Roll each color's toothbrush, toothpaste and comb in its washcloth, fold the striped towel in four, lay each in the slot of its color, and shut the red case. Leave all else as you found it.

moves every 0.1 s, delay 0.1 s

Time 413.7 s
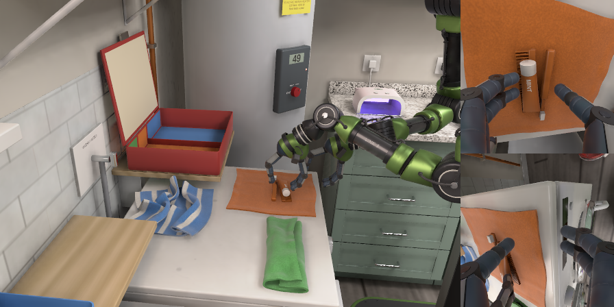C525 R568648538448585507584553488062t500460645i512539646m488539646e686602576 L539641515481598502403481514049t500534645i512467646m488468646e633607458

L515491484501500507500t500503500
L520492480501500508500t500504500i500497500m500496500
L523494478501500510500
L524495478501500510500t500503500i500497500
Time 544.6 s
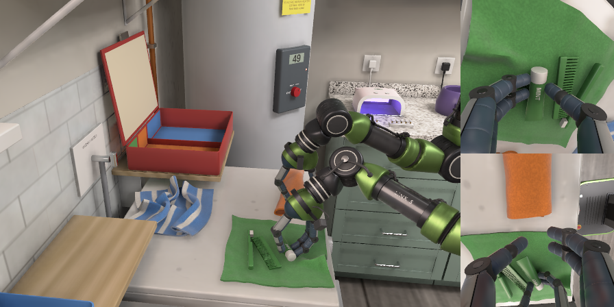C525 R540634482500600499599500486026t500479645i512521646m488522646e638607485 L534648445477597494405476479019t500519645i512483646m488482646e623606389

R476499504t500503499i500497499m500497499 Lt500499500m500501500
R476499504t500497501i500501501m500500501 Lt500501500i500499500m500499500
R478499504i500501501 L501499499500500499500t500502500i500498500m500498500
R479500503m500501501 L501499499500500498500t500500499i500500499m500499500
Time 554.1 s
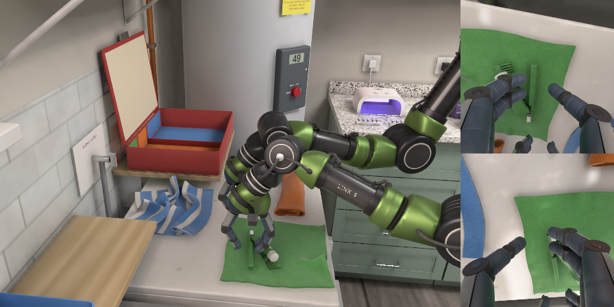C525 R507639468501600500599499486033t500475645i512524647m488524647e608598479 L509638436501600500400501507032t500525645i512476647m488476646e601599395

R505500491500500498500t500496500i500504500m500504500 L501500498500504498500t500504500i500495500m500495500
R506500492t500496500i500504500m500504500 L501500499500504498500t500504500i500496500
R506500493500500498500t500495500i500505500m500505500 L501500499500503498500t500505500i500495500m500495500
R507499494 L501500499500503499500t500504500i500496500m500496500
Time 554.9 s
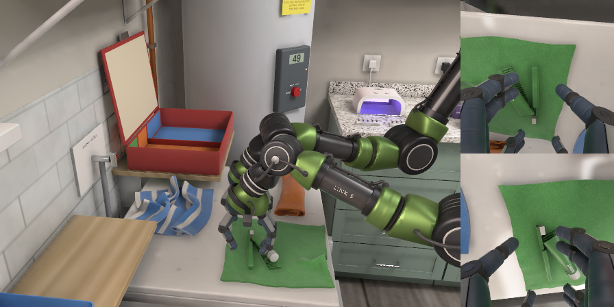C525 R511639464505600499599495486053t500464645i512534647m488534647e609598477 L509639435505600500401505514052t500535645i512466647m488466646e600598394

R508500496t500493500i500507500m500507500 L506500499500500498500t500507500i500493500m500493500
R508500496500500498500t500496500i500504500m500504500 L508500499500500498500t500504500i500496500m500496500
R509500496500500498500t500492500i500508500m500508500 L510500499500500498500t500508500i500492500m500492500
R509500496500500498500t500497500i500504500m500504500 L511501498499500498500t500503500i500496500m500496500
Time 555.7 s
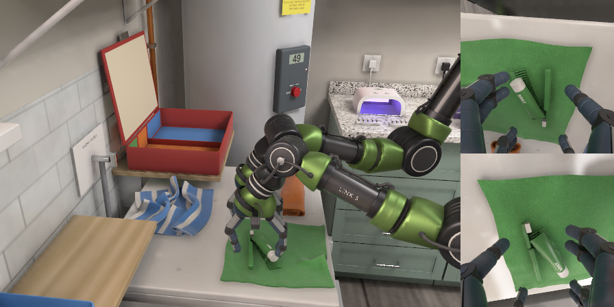C525 R516640461510600499599490486077t500452645i512547647m488547647e611599477 L515640434510599499401510514077t500548645i512454647m488453647e602600393

R505503499 L506504499500500499500
R505505499499500499500 L506506500
R503508499 L504509500499500499500i500499500m500499500
R503511499 L504511500
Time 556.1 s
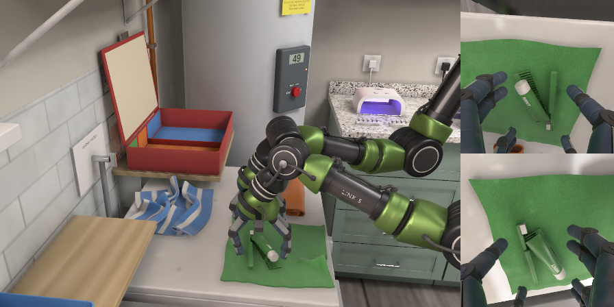C525 R517642461511599498598489486081t500450645i512548647m488548647e612599477 L517642434511599499402511514081t500550645i512452647m488452647e603600393

R503513500500500499500 L503512500500500499500
R503513500 L503512499500500499500
R503511500 L503510499
R504507499 L504508499
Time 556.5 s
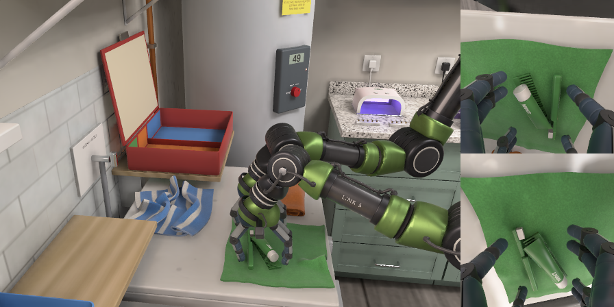C525 R518646461512599498598488486081t500450645i512548647m488548647e612600477 L517646434512599499402513514081t500550645i512451647m488451647e604601393

R505504499 L505504500
R505501499 L505501500
R505500499 L505500499
R506500499 L506500499
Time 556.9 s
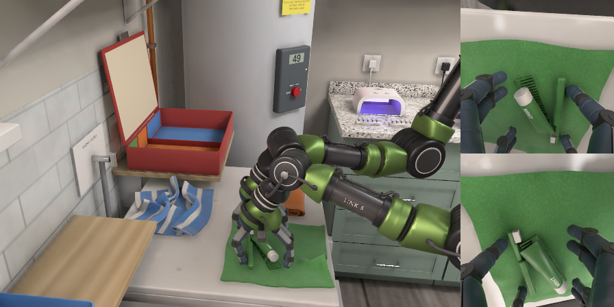C525 R519647460512599498598488486081t500450645i512548647m488548647e614600477 L519647434512599499402512514081t500550645i512451647m488451647e605601392

R507499499 L506500499
R508499499 L507499499
R508499499 L507499499
R509500499 L507499499
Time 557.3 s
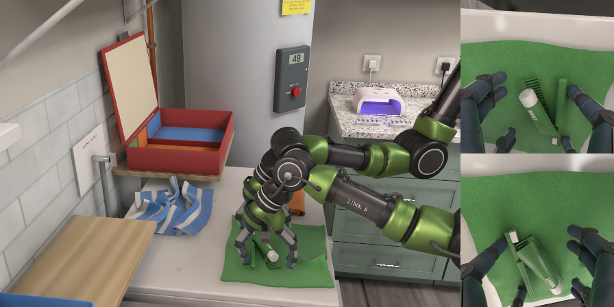C525 R521647460512599498598488486081t500450645i512548647m488548647e616601478 L521647433512599499402512514081t500550645i512451647m488451647e607602391

R509499499 L508499499
R510499499 L508499499
R510499499 L508500499
R510500499 L508500499
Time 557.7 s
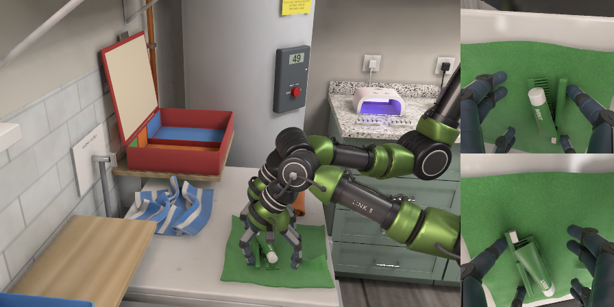C525 R524647460512599498598488486081t500450645i512548647m488548647e619602478 L523647433512599499402512514081t500550645i512451647m488451647e609603391

R507500499
hold
hold
hold
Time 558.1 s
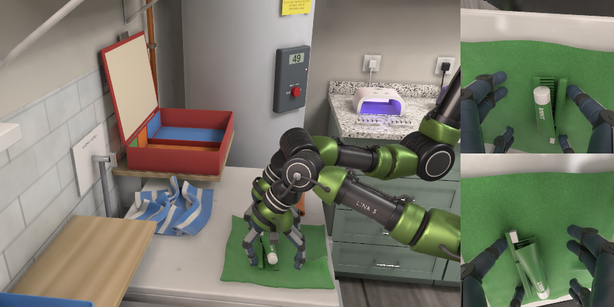C525 R526647459512599498598488486081t500450645i512548647m488548647e620603478 L524648433512599499402512514081t500550645i512451647m488451647e610603390

hold
hold
R503499500 L503499499
R504499499 L504499499
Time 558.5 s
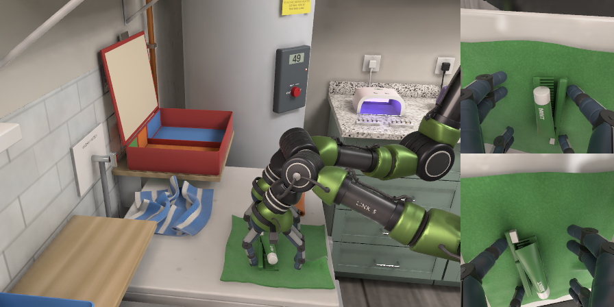C525 R526647459512599498598488486081t500450645i512548647m488548647e620603478 L524648433512599499402512514081t500550645i512451647m488451647e610603390

R506499499 L505499499
R506499499 L505499500
R507500499 L506499499
R508500499 L506499499
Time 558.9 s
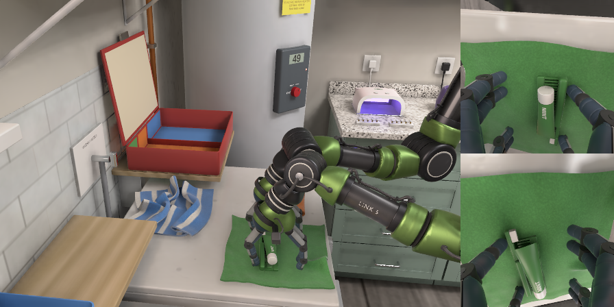C525 R528647459512599498598488486081t500450645i512548647m488548647e621603478 L526647433512599499402512514081t500550645i512451647m488451647e611603390

R508500499 L507499499
R508499499 L507499499
R509499499 L507500499
R509499499 L507500499
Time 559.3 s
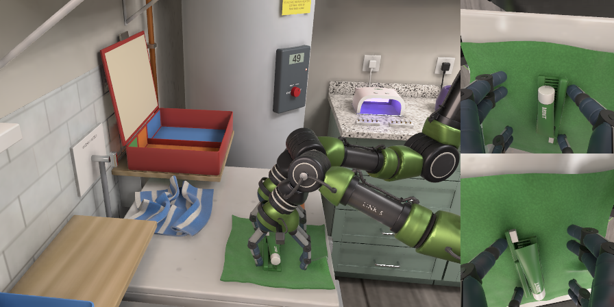C525 R530647459512599498598488486081t500450645i512548647m488548647e624604479 L528647432512599499402512514081t500550645i512451647m488451647e613604389

R509500499 L508500499
R509500499 L508499499
R509500499 L507499499
R509499499 L507499500
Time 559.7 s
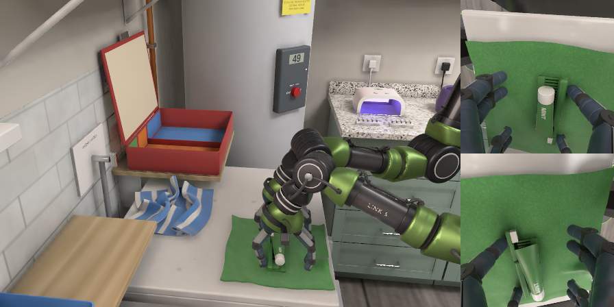C525 R533647458512599498598488486081t500450645i512548647m488548647e626605479 L530647432512599499402512514081t500550645i512451647m488451647e615605388

R508499499 L507499499
R508499499 L507499499
R508500499 L506499499
R507499499 L506499500
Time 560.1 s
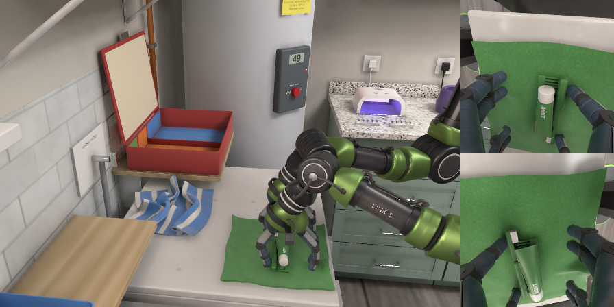C525 R536647458512599498598488486081t500450645i512548647m488548647e629605479 L532647432512599499402512514081t500550645i512451647m488451647e616605387

R506499499 L505500500
R505499499 L504500499
L503500499
hold
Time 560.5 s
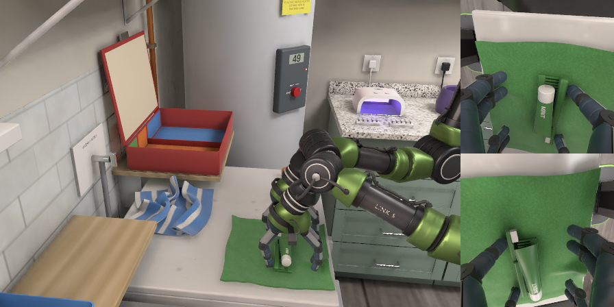C525 R537647458512599498598488486081t500450645i512548647m488548647e630606480 L534647432512599499402512514081t500550645i512451647m488451647e617605387

hold
L501499500
hold
hold
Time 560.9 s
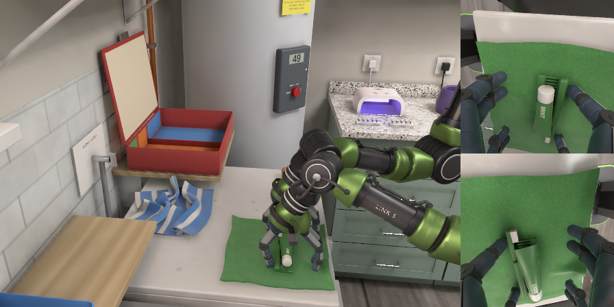C525 R537647458512599498598488486081t500450645i512548647m488548647e630606480 L534647432512599499402512514081t500550645i512451647m488451647e617605387

R502500500 L502499500
R504500500 L503499500
R505500500 L504499500
R505499500501499500500 L505499499
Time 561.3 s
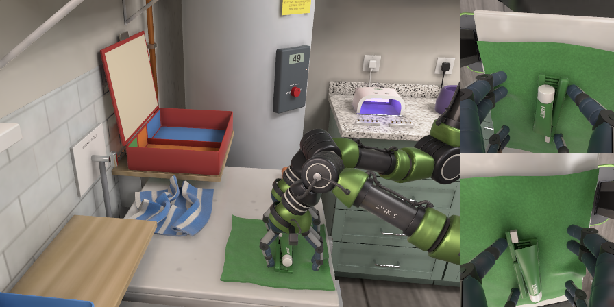C525 R538648458512599498598488486081t500450645i512548647m488548647e631606480 L534647432512599499402512514081t500550645i512451647m488451647e618605387

R505499499 L505499499
R504499499 L504500499
hold
R502499500
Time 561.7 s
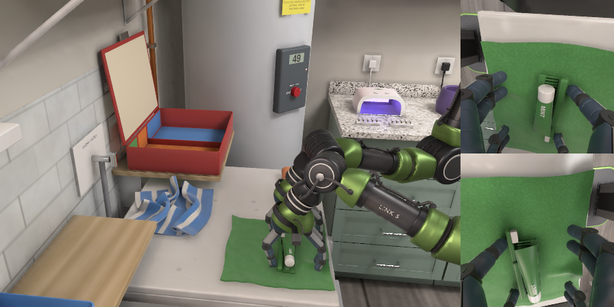C525 R539647458512599499598488487081t500450645i512548647m488548647e631606480 L535647431512599499402512514081t500550645i512451647m488451647e619606386

L501499500
hold
hold
hold
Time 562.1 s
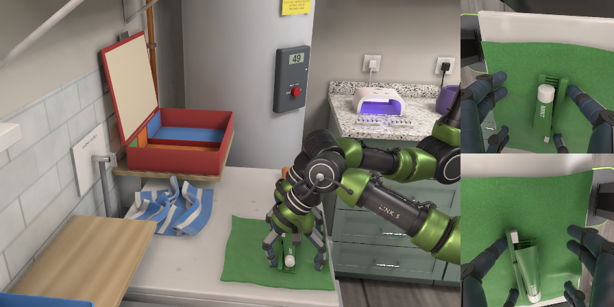C525 R539647458512599499598488487081t500450645i512548647m488548647e632606480 L535647431512599499402512514081t500550645i512451647m488451647e619606386

R498496501 L499496500499499501500
R496493501499500500500 L497493500
R495490501 L496490501
R497488501t500501500 L497489500t500499500m500501500
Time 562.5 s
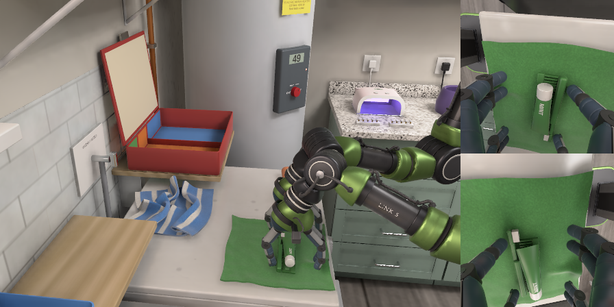C525 R538646458512599498598488487081t500450645i512548647m488548647e630606480 L534645432512599498402512513081t500550645i512451647m488451647e618605387

R499485502500501501500i500500499m500499500 L499485498500500501500i500501500
R502483504500501502500t500503500i500498500m500498500 L501483496500500502500t500497500i500503500m500503500
R505483505500500504500t500504500i500498500 L504482495500500504500t500496500
R507485506501500505500i500497500m500498500 L506485494501500505500i500503500m500503500
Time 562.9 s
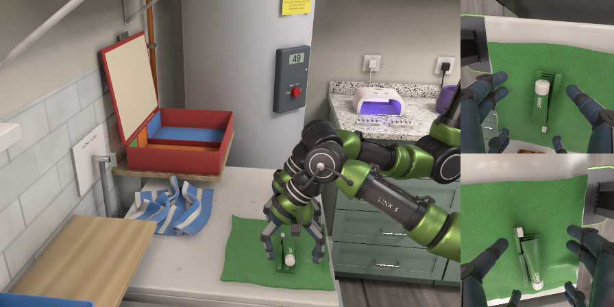C525 R538640459510599498599490486077t500453645i512547647m488547647e630606480 L534640431509600498401510513077t500547645i512453647m488453647e618605387

R510490506501500507500t500503500m500498500 L510490493501500507500t500497500
R513495506501500508500t500505500i500495500m500496500 L512496493501500508500t500494500i500505500m500505500
R519500505502500510500t500501500i500499500m500500499 L517500493501501510500t500499500i500501500m500501500
R523501504502500512500t500504500i500497500m500497500 L520501492501500512500t500495500i500504500m500504500
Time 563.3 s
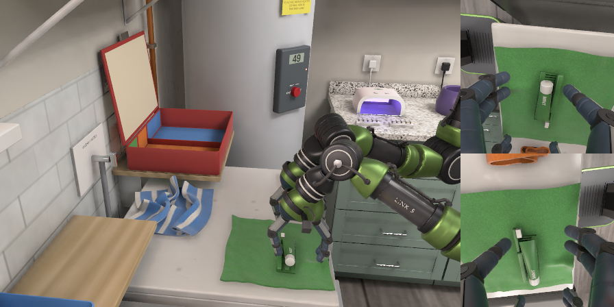C525 R542638461501600499599499486070t500457645i512544647m488544647e639607482 L537638428500600499401500513069t500543645i512457647m488457647e625607383

R525502504502500513500t500501500m500497500 L523502492502500513500t500499500m500502500
R525502504502500514500t500503500m500498500 L524503491502500514500t500496500m500503500
R524504503502500515500t500506500i500495500m500495500 L524505492502500515500t500500501i500502500
R524507503502500516500t500501500i500499500m500499500 L523507492502500516500t500499500i500501500m500501500
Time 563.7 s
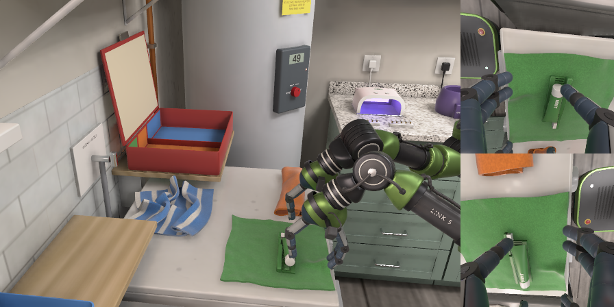C525 R550639463484599502598516486064t500460645i512541647m488542647e655608487 L545639425483599501402483513064t500540646i512459647m488459647e639608374

R523510503502500517500t500504500i500496500m500496500 L522510493502500517500i500502500m500502500
R522512503502500518500t500498500i500499500m500499500 L521512493502500518500i500501500
R520514501502500517500 L520514494502500517500m500501500
R519515500502500515500 L519514495502501515500
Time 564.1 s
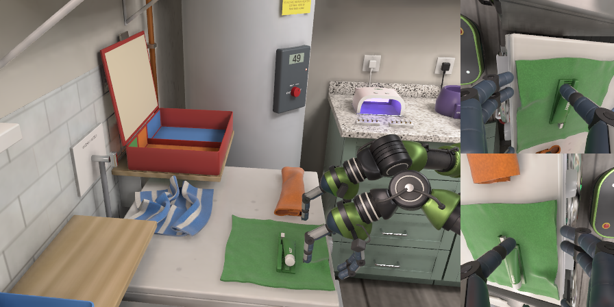C525 R557643464464593505592536487062t500461645i512539647m488539647e671605495 L552643423463593504408463512062t500540645i512460647m488461647e652605361

R517515499502500512500 L517515497502501512500
R514516499501499510500 L515516498502501510500
R512516498501500508500 L513517499502500508500
R511517499501500507500 L512517498501500507500
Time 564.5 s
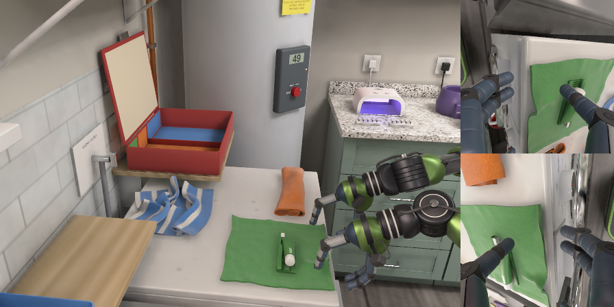C525 R562648464452588506587548488063t500460645i512539647m488539647e678602502 L557648422451587506414451512062t500540645i512460647m488461647e657603353

R509515499501500505500 L509515499
R507514499 L507514499500500503500
R504511499500500502500 L504511500
R502509500 L502510499500500501500
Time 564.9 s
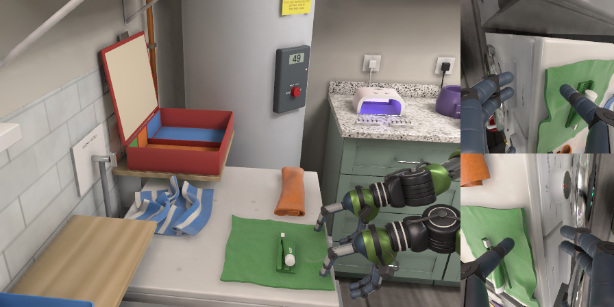C525 R564653463448585507584553488063t500460645i512539647m488539647e679601505 L559653422447585506416447512062t500540645i512460647m488461647e657602350

R501507500 L500507499
R500506500 L500506500
R500505500 L500504500
L501503500
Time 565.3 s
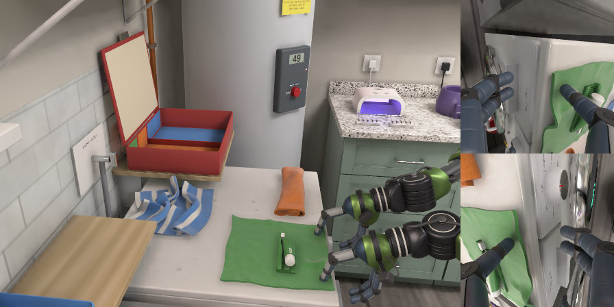C525 R564656463447585507584553488063t500460645i512539647m488539647e678601505 L559656422447585506416447512063t500540645i512460647m488461647e657602350

R501502500
hold
L500501500
Rt500501500
hold
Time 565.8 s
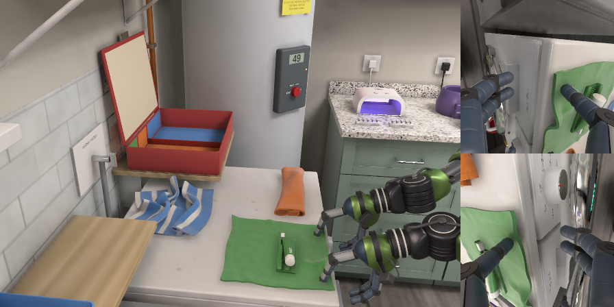C525 R564656463447585507584553488064t500459645i512539647m488539647e678601505 L560656422447584507416446511063t500541645i512460647m488461647e657602350

hold
R501501500t500502500 L501501500
R502501500 L502501500
R504501500 L503501499
R505501499 L504501499
R505501499500500499500t500503500 L505501499
R505501499 L506501499
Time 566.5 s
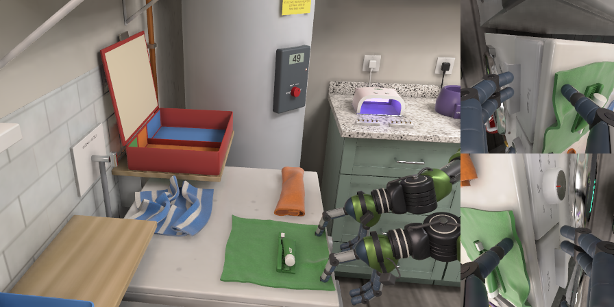C525 R566656463447585507584553488064t500458645i512539647m488539647e679601506 L560656422447584506416446512064t500542645i512460647m488461647e657602349

R506501499 L506501499501500499500t500497500
R506501499t500504501 L505501499
R505501499 L504501499t500496500
R504501500t500505500 L504501499
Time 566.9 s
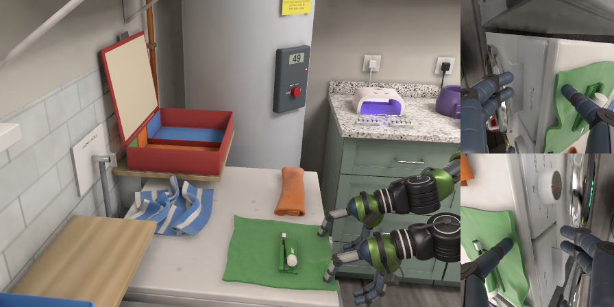C525 R567656463447585507584553488064t500458646i512539647m488539647e679600507 L562656421447585507416447511065t500542645i512460647m488461647e657601348

hold
hold
Rt500505500 Lt500495500
hold
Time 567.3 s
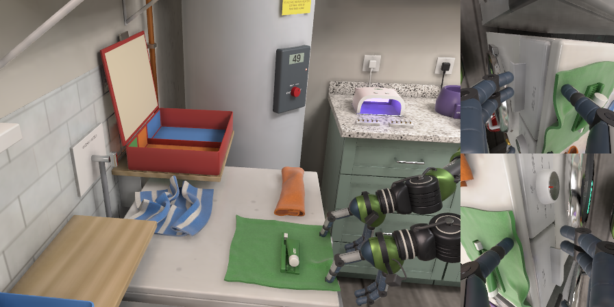C525 R568656463447585507584553489063t500459646i512539647m488539647e679600508 L563656421447585507416447511064t500541645i512460647m488461647e657601347

hold
R502500500t500503500i500498500m500498500 L500500499t500497500i500502500m500502500
R502499500500500500500t500506499i500495500m500495500 L500499499499500500500t500493499i500505499m500505499
Rt500501500i500499500m500499500 L499498499t500499500i500501500m500501500
R500498500501500501500t500507499i500496499m500496499 L499497500500500501500t500493500i500504500m500504500
R498497500t500503500i500497500m500497500 L498497500t500497500
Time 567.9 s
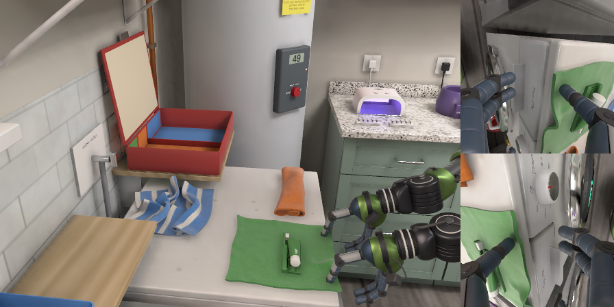C525 R568656463447585507584553489059t500460646i512536647m488537647e679600508 L563655421447584507416446512059t500539645i512463646m488463646e657601347

R498496500500500502500t500505500i500495500m500495500 L498497501500500502500t500495500i500505500m500505500
R497497500500500502500t500505500i500495500m500495500 L498497500500500502500t500495500i500505500m500505500
R498498500500500502500t500505500i500495500m500495500 L498498501500500502500t500495500i500505500m500505500
R498498500500500502500t500505500i500496500m500495500 L498498500501500502500t500495500i500505500m500505500
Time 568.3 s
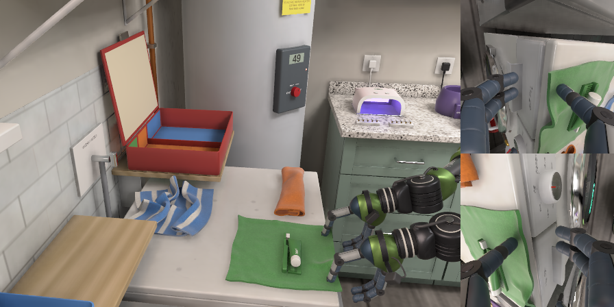C525 R567655463445583508583555489048t500466645i512531646m488531646e679600508 L562654421445583507418445511048t500533645i512468647m488468646e657601347

R498498501t500505500i500495500m500495500 L497499501t500497500i500502500m500502500
R498498501500500502500t500505500i500496500m500496500 L498498500500500502500t500492498i500506499m500506499
R498498500t500505500i500495500m500496500 L498498500500500502500t500495500i500505500m500505500
R498499500501500502500t500505500m500496500 L498498500500500502500t500496500i500505500
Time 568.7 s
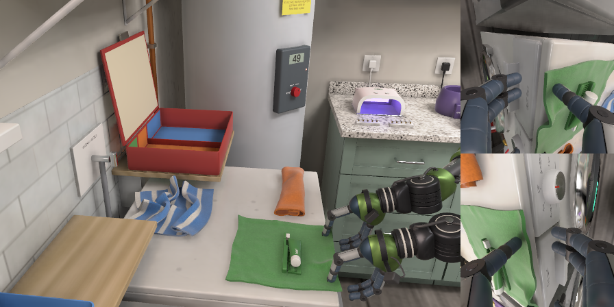C525 R567654463444582508581557489037t500472645i512526646m488526646e679600508 L561654421443582507419443511037t500527645i512473646m488473646e657601348

R498498500501500502500m500498500 L498498500t500497501i500504500m500504500
R498498500t500508498i500494499m500494499 L498498501500500502500t500496500i500505500m500504500
R498498500500500502500t500505500i500496500m500496500 L498498501i500503500m500502500
R498499500500500502500t500504500i500496500m500496500 L498499500500500502500t500492498i500506499m500506499
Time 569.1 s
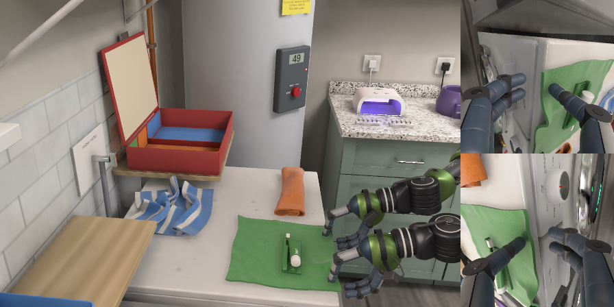C525 R566653463442581508580559489026t500478645i512521646m488521646e679600508 L560653422442581507420441511027t500523645i512478646m488478646e657601348

R498499501500500502500t500503501i500496501m500497501 L498498500500500502500t500496500i500504500m500504500
R498498501500500502500t500504500i500496500m500496500 L498498500501500502500t500497501i500504501m500504501
R498498500t500504500i500495500m500496500 L498498500501500502500t500498501i500503501m500503501
R498498500500500502500t500504500i500496500m500495500 L498498500t500496500i500505500m500504500
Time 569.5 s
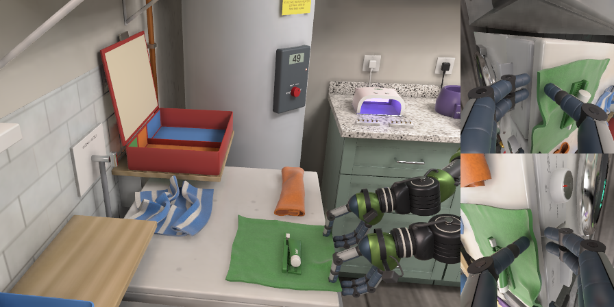C525 R565653463440580508579561489017t500483645i512517647m488517646e679600508 L559653422440580508421439511018t500518645i512483647m488482647e657601348

R498498500t500503499i500498499m500498499 L498498500500500502500t500498499i500503499m500502499
R498498501501500502500t500508497i500494498m500494498 L498498501500500502500t500493498i500506498m500506498
R498498500t500504500i500496500m500496500 L498498501500500502500t500496500i500505500m500505500
R498498500500500502500 L498498500500500502500m500503501
